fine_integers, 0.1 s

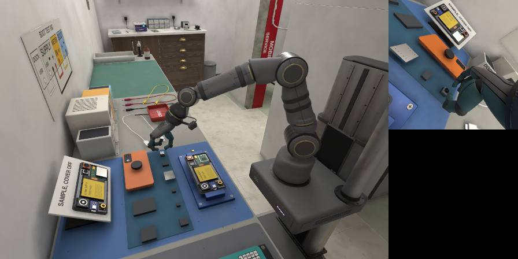R 530 -146 22, 0 0 -100, 100 -2 0, 9, tips 15 24 91, 15 55 92, 5 36 62. Base. Camera 616 469 503, -27 -80 -54, -95 32 1
53022,-14610,2219,22384,22006,7,883,1491,2416,9090,1487,5492,9194,529,3627,6218,0,0,0

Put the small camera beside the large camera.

53061,-14193,1402,22383,22008,5,867,1494,2393,9093,1482,5499,9195,519,3606,6192,1,-7,-3
